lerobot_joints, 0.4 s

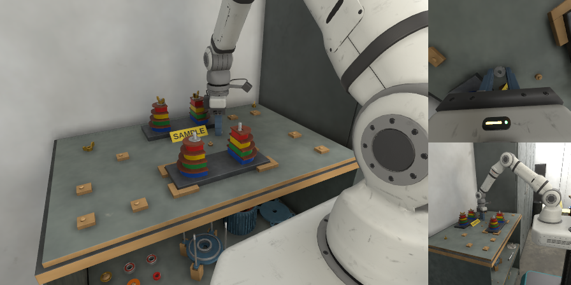R joints 8 46 95 0 39 -66, 630 -79 24, 0 0 -100, -85 53 0, 27. Torso joints 507. Base. Camera -33 296 372, 78 -42 -46, -48 -88 -1
{"j1.pos": 7.9, "j2.pos": 45.5, "j3.pos": 95.2, "j4.pos": 0.0, "j5.pos": 39.3, "j6.pos": -65.6, "grip.pos": 25, "t1.pos": 506.7, "forward.pos": 0.0, "left.pos": 0.0, "turn_left.pos": 0.0}

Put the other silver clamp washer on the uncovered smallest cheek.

{"j1.pos": 7.9, "j2.pos": 45.1, "j3.pos": 95.4, "j4.pos": 0.3, "j5.pos": 40.3, "j6.pos": -65.3, "grip.pos": 15, "t1.pos": 506.5, "forward.pos": 0.0, "left.pos": 0.0, "turn_left.pos": 0.0}
